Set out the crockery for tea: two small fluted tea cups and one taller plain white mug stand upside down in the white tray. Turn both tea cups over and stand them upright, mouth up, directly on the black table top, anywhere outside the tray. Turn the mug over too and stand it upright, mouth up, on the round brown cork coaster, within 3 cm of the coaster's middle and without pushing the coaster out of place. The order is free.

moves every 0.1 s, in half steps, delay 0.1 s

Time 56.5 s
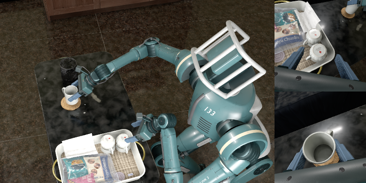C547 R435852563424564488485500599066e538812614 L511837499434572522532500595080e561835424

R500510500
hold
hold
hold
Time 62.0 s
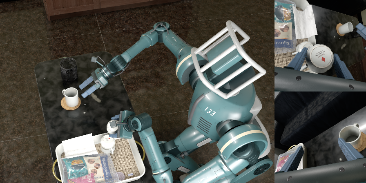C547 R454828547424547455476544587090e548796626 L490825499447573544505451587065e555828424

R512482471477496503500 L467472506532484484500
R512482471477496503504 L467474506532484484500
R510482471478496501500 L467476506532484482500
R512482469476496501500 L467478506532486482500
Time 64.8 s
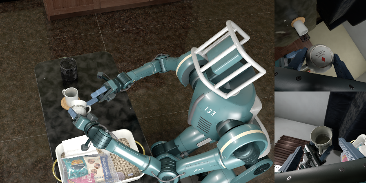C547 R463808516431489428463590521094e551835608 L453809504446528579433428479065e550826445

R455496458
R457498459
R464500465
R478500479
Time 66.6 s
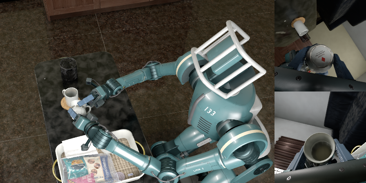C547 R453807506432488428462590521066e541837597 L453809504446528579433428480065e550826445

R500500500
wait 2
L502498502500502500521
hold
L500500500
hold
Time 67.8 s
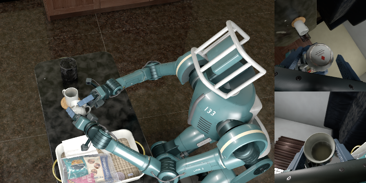C547 R453808507432488428462590521066e540837598 L454809503446528580433428480086e550826444

R483508524 L534482448
R478516532506500501500 L539482444498500502500
R476526533516500502500 L533492460493504507500
R476532529526500501500 L527502479486510514500
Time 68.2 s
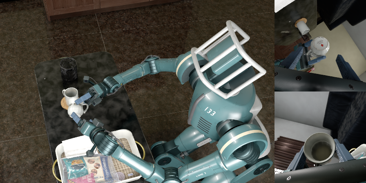C547 R449811513432492427462589526066e539828605 L462806493446529579435426482086e553830437

R481536522534502500500 L523512491479516522500
R486536516538502501500e481444524 L522516499477518525500
R488538513540500501500 L522518501475520525500
R488538513540500501500 L522518501475520525500
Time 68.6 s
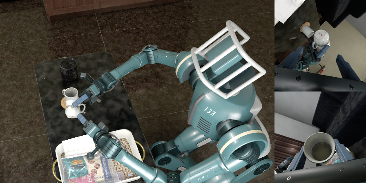C547 R445819516431511428461578549066e535816611 L467809492451533581447415503086e555831432

R489538511538500501500 L522516501475518527500
R489538511538502501500 L522518501475518527500
R488536513540502501500 L522518499475518525500
R490536513538500501500 L522518501475518525500
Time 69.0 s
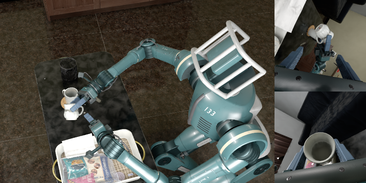C547 R443827519431530435461561569066e532811611 L471813492455539580466409525086e556832429

R488536513538500501500 L522518501475518525500
R488536513538500501500 L520518500475518525500e507504491
R488534513538500501500 L520518498475518525500
R490536515538502503500 L522518499475518525500
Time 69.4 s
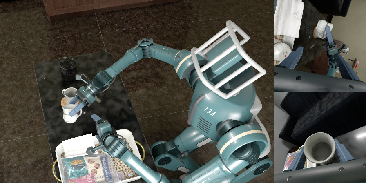C547 R440835522431547445461539583066e528809609 L476817492457546578488412545086e558832426

R490536515540502503500 L520518498475518525500
R490538515540500501500 L520518498475518525500
R488544517538500501500 L520518498475518525500
R490554515534500500500 L520518498475518525500
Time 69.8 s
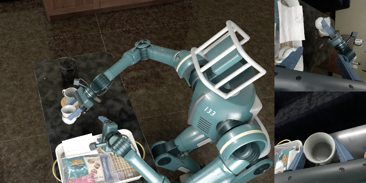C547 R438843525430559461461513591066e525810605 L480821492458552574510421561086e559832422

R493564511528502501500 L520516498475518525500
R495560507518500500500e494512485 L520516498475518527500
R498548504508500501500 L520516498475518527500
R498528502502500500500 L520518500475518525500
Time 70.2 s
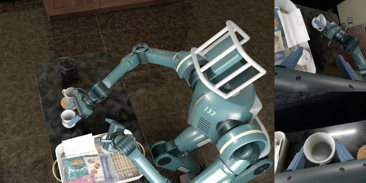C547 R437855527429564470461500592066e524812601 L485824492456557570533438571086e561832418

R502516500 L518518498475518525500
R502506500 L518516498475518525500
L518518498475518525500
L520518500475518525500
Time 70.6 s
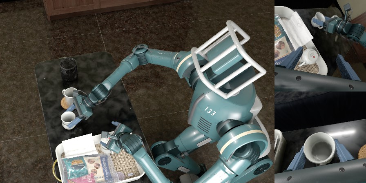C547 R437856527429564470461499592066e524813601 L489828491454561564552460575086e563832414

L518518498475518525500
L518518498475518525500e509504489
L516520500475518525500
L512526503477518523500
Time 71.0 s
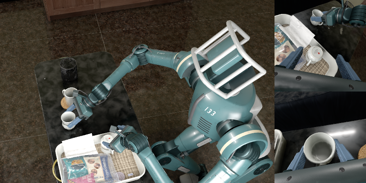C547 R437856527429564470461499592066e524813601 L493832491450564559567485573086e566833411

L505532509480514520500
L501530508486510512500
L499518506493504505500
L498510502498502502500
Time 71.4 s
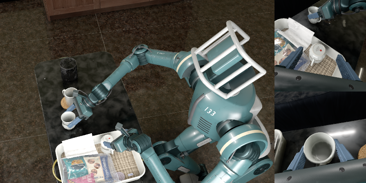C547 R437856527429564470461499592066e524813601 L493837493448564556573500568086e567833411

hold
hold
hold
R502504500498500498524 L495510505
R502502500 L491522511
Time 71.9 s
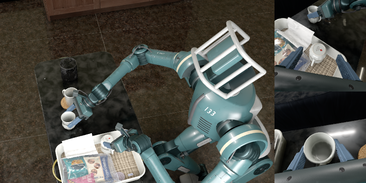C547 R437856527429564470461499592066e524813601 L493838493448564556574500568086e567834411

L484536516
R500496500 L479548522
R506488503 L477554525
R515474508 L477552523
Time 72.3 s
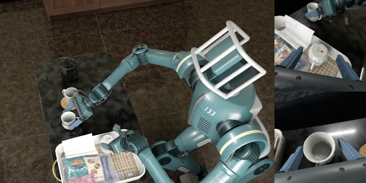C547 R437856527429564470461500592090e524813602 L489846497448564556574500568086e567836416

R529456514 L481544520
R539444515 L484536516
R540440517 L491522511
R537446514 L496512503500500500460
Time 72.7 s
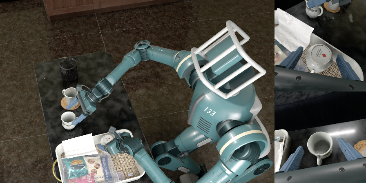C547 R443847530429564470461500592090e527808608 L485855501448564556574500568086e566838420

R527462511 L498504500500500500460
R515478506 L500502500500500500460
R506490503 L500500502500500500460
L500500502500500500460
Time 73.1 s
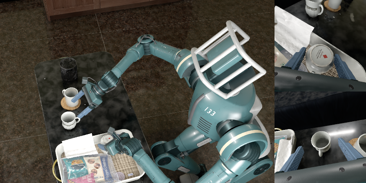C547 R448839532429564470461500592090e529805611 L485856501448564556574500568066e566838420

L500500500500500500490
L500500500500500500490
L500500500500500500490
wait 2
R504498497498500498500 L502488498
R511492491493500493500 L506474497
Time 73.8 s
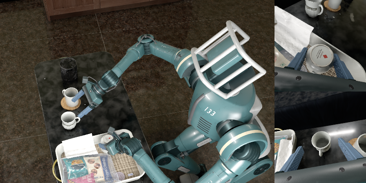C547 R449839532430564470461501592090e529805611 L485855501448564556574500568065e566838420

R524480483484498486500 L515446496
R533474478476496481500e505478511 L521424494502500502500
R540468473473496477500e507478513 L523414491507500509500
R540468471473496477500 L520418486512502518500
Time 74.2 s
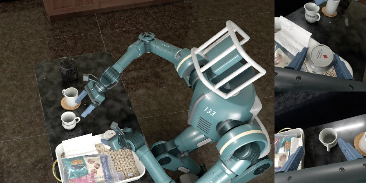C547 R455834527439567458461520590090e530801613 L489842500446562558574501568065e565835416

R542468471473496475500 L516432486517504524500
R540466473471496474500 L510446483521506529500
R540466471471496474500 L508452483524506531500
R542466471471496476500 L508452483524506533500
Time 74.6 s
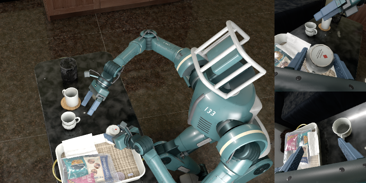C547 R463827521453567443464545582090e531800614 L492829496439541567575506565065e572838410

R542466471473496477500 L510452483524506533500
R540464473473496477500 L510454481522506533500
R540464471471496474500 L512452481524506533500
R542464471471496474504 L512452483524506533500
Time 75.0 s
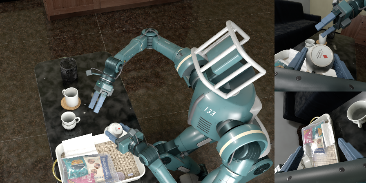C547 R472820515466561429472566570090e533799616 L494819493435514575576513564065e581840405

R540464471471496474500 L514452484524506533500
R539466475473496477500 L516452486522508533500e506458448
R535468478476496479500 L514456488519506528500e484418430
R531472480480498481500 L506462485517502524500e469388426
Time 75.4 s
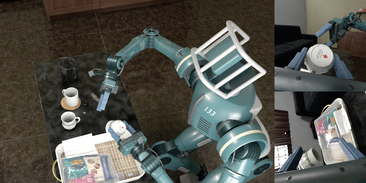C547 R480813510477551417484582555094e534799617 L497809489438487577575519563065e583832394

R527474479480498483500 L506466483517502522500e470398446
R531472478476496481500 L514460484519506526500
R535466476472496479500 L516454482520506531500
R539462475471496476500 L517450480522506533500
